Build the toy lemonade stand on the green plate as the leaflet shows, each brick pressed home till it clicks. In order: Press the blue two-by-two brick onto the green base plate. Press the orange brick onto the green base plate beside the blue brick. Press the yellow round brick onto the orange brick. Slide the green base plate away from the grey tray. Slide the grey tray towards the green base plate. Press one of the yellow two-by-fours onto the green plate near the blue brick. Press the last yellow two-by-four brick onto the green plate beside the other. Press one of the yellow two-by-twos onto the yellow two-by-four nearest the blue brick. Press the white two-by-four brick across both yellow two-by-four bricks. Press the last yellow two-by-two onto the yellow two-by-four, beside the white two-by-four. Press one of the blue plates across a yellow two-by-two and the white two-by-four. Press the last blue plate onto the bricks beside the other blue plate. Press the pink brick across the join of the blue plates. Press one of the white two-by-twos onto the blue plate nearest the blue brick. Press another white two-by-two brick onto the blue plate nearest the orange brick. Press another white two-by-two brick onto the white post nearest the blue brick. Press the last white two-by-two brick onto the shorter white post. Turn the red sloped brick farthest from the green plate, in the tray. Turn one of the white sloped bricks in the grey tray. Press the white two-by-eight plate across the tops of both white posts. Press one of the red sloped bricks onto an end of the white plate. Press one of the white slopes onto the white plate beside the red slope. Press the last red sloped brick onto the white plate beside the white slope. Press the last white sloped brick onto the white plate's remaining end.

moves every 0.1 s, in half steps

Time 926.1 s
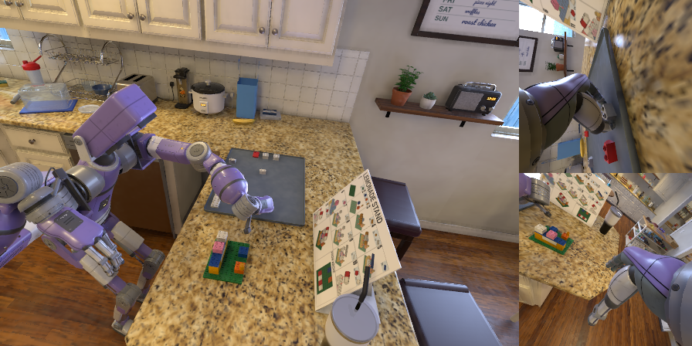C536 R417638350500600500596500472096t515488623i521606624m504606625r487607622e350643327 L515694456476571567406500466019t515476624i515429626m506455563r490458556e455645472

Lm500500506r500501505
Lm500500506r500501505
Lm500500506r500501506
Lm500501505
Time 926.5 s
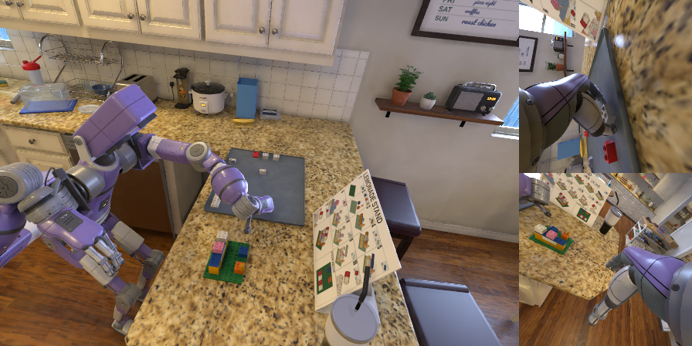C536 R417638350500600500596500472096t515488623i521606624m504606625r487607622e350643327 L515694456476571567406500466030t515484624i515422626m506456570r490459562e455645472

hold
hold
Lm500500501r500500501
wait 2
L500492497
L501480490
